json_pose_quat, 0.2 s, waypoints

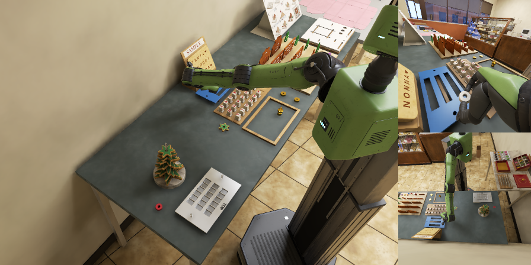R 285 -676 83, -10 -42 -90, -98 19 2, 13, tips 17 26 106, 18 64 108, 6 44 68, -10 41 61. Base. Camera 655 496 1159, -17 -63 -76, -97 25 1
{"arm": {"position": [0.285, -0.676, 0.083], "rotation": [0.177, 0.623, -0.750, 0.136], "gripper": 0.013, "thumb": [0.017, 0.026, 0.106], "index": [0.018, 0.064, 0.108], "middle": [0.006, 0.044, 0.068], "ring": [-0.010, 0.041, 0.061]}, "base": [0.000, 0.000, 0.000]}

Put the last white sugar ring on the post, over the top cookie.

{"arm": {"position": [0.298, -0.674, 0.084], "rotation": [0.168, 0.639, -0.737, 0.140], "gripper": 0.011, "thumb": [0.017, 0.027, 0.106], "index": [0.018, 0.062, 0.107]}}
